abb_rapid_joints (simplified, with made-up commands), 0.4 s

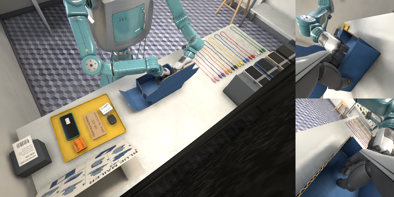R joints 60 17 -72 89 63 -62 -30, 456 28 18, 10 -8 -99, 0 100 -8, 18, tips 15 30 124, 21 60 124, 4 65 126. L joints 29 26 -24 101 66 -67 -69, 497 111 43, 35 -17 -92, -1 98 -19, 6, tips 14 -35 124, 21 -55 125, 4 -56 127. Torso joints 265. Base. Camera 892 -429 890, -38 32 -87, 56 83 6
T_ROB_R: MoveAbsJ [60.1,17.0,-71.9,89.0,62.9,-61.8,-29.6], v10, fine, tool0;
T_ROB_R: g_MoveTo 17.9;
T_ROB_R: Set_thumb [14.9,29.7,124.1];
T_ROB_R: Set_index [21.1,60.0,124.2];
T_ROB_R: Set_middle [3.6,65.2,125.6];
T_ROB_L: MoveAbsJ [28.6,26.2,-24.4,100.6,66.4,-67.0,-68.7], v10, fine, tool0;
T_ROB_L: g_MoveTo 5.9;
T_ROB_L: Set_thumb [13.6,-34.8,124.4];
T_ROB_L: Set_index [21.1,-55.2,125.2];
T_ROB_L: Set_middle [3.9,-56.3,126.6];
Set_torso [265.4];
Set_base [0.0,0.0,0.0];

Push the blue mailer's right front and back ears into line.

T_ROB_R: MoveAbsJ [59.6,16.7,-72.7,87.6,62.0,-61.6,-29.8], v20, fine, tool0;
T_ROB_R: g_MoveTo 29.8;
T_ROB_R: Set_thumb [14.7,29.3,123.8];
T_ROB_R: Set_index [22.0,83.3,128.3];
T_ROB_R: Set_middle [4.5,65.5,125.7];
T_ROB_L: MoveAbsJ [31.5,26.8,-24.5,100.4,70.1,-73.0,-64.5], v50, fine, tool0;
T_ROB_L: g_MoveTo 0.0;
T_ROB_L: Set_thumb [15.4,-39.0,123.2];
T_ROB_L: Set_index [20.9,-51.7,124.0];
T_ROB_L: Set_middle [3.6,-51.4,124.0];
